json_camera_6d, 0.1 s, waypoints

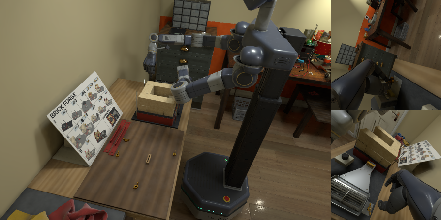R -91 -247 1504, -2 81 58, -20 57 -80, 29, tips 15 17 124, 15 77 126, 6 44 74, -10 41 66, -21 39 60. L 128 -165 1557, -32 54 77, -68 44 -59, 0, tips 15 -40 125, 16 -53 125, 6 -44 66, -10 -42 59, -22 -41 53. Base. Camera 832, 8 -80 -59
{"right": {"position": [-0.091, -0.247, 1.504], "rotation": [0.979, 0.137, -0.151, -0.203, 0.568, -0.798], "gripper": 0.029, "thumb": [0.015, 0.017, 0.124], "index": [0.015, 0.077, 0.126], "middle": [0.006, 0.044, 0.074], "ring": [-0.010, 0.041, 0.066], "little": [-0.021, 0.039, 0.060]}, "left": {"position": [0.128, -0.165, 1.557], "rotation": [0.658, 0.717, -0.230, -0.680, 0.436, -0.589], "gripper": 0.000, "thumb": [0.015, -0.040, 0.125], "index": [0.016, -0.053, 0.125], "middle": [0.006, -0.044, 0.066], "ring": [-0.010, -0.042, 0.059], "little": [-0.022, -0.041, 0.053]}, "base": [0.000, 0.000, 0.000]}

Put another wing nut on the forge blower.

{"right": {"position": [-0.091, -0.247, 1.504], "rotation": [0.979, 0.140, -0.148, -0.202, 0.568, -0.798], "gripper": 0.027, "thumb": [0.014, 0.017, 0.124], "index": [0.015, 0.077, 0.126], "middle": [0.006, 0.044, 0.073], "ring": [-0.010, 0.041, 0.066], "little": [-0.021, 0.039, 0.059]}, "left": {"position": [0.127, -0.163, 1.558], "rotation": [0.662, 0.711, -0.238, -0.680, 0.437, -0.588], "gripper": 0.000, "thumb": [0.017, -0.047, 0.122], "index": [0.017, -0.046, 0.123], "middle": [0.006, -0.044, 0.066], "ring": [-0.010, -0.041, 0.059], "little": [-0.021, -0.041, 0.053]}, "base": [0.000, 0.000, 0.001]}
